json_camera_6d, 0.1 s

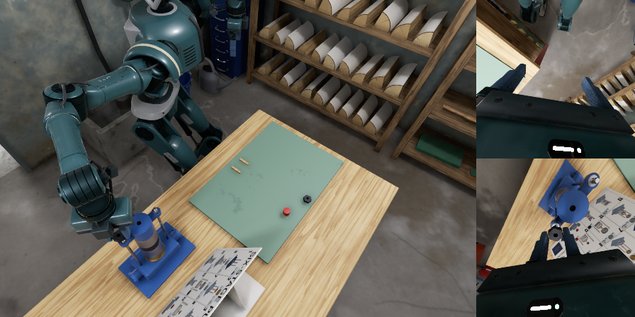R -277 175 681, -3 61 79, 98 -14 14, 29. L -10 -457 1186, -2 61 79, 16 -78 60, 110. Base. Camera 937, 2 -61 -79
{"right": {"position": [-0.277, 0.175, 0.681], "rotation": [-0.201, -0.780, 0.593, 0.979, -0.143, 0.144], "gripper": 0.029}, "left": {"position": [-0.010, -0.457, 1.186], "rotation": [-0.986, -0.145, 0.081, 0.164, -0.781, 0.603], "gripper": 0.110}, "base": [0.000, 0.000, 0.000]}

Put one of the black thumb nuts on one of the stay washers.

{"right": {"position": [-0.278, 0.180, 0.690], "rotation": [-0.201, -0.781, 0.591, 0.979, -0.143, 0.143], "gripper": 0.000}, "left": {"position": [-0.010, -0.457, 1.186], "rotation": [-0.986, -0.145, 0.080, 0.164, -0.781, 0.602], "gripper": 0.110}, "base": [0.000, 0.000, 0.000]}
